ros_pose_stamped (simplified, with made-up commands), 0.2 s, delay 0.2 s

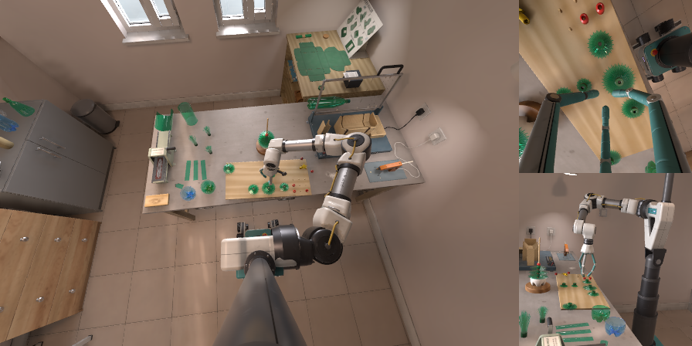R 424 -93 100, 2 1 -100, -53 85 -1, 30, tips 0 -21 199, 18 11 199, -19 11 199. Base. Camera 44 -11 1153, 37 -2 -93, -7 -100 0
pose: {position: {x: 0.4240, y: -0.0933, z: 0.0999}, orientation: {x: -0.275, y: 0.961, z: -0.001, w: 0.012}}
gripper: {position: 0.0305}
thumb: {thumb_x: 0.0000, thumb_y: -0.0214, thumb_z: 0.1992}
index: {index_x: 0.0184, index_y: 0.0111, index_z: 0.1991}
middle: {middle_x: -0.0189, middle_y: 0.0113, middle_z: 0.1994}
base: {forward: 0.0000, left: 0.0000, turn_left: 0.000}

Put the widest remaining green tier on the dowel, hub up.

pose: {position: {x: 0.3843, y: -0.0922, z: 0.0700}, orientation: {x: -0.275, y: 0.962, z: -0.001, w: 0.002}}
gripper: {position: 0.0304}
index: {index_x: 0.0177, index_y: 0.0107, index_z: 0.1990}
middle: {middle_x: -0.0190, middle_y: 0.0114, middle_z: 0.1994}
base: {forward: 0.0000, left: 0.0001, turn_left: 0.000}
